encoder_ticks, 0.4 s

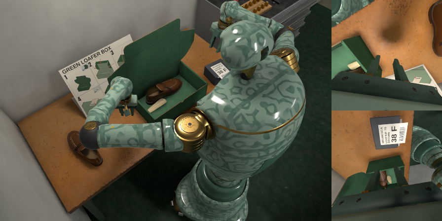R joints 55 60 -39 109 130 -120 -9, 441 -296 241, 0 30 -95, -100 -1 0, 39. L joints 95 56 -105 111 106 -87 44, 448 270 152, 4 -1 -100, 61 79 2, 37. Torso joints 336. Base. Camera -212 551 1189, 44 -35 -83, -63 -78 -1
2672,2733,1607,3290,3527,680,1944,39,3130,2685,848,3309,3258,1061,2549,37,336,0,0,2048

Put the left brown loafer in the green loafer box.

2672,2732,1607,3290,3527,680,1945,39,3112,2819,848,3271,3261,1082,2566,40,336,0,0,2048
